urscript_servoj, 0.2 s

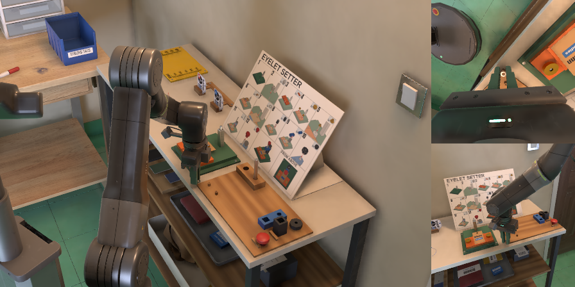R joints -27 39 91 0 50 95, 514 156 29, 0 0 -100, 93 37 0, 12. Torso joints 425. Base. Camera -492 -709 1136, 63 50 -59, 62 -79 0
servoj([-0.4669, 0.6758, 1.5879, -0.0013, 0.8799, 1.6578])
rq_move(226)
set_torso([0.425])
set_base([0.000, 0.000, 0.0000])

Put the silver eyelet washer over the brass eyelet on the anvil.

servoj([-0.4672, 0.6514, 1.5736, -0.0013, 0.9189, 1.6580])
rq_move(231)
set_base([0.000, 0.000, 0.0001])
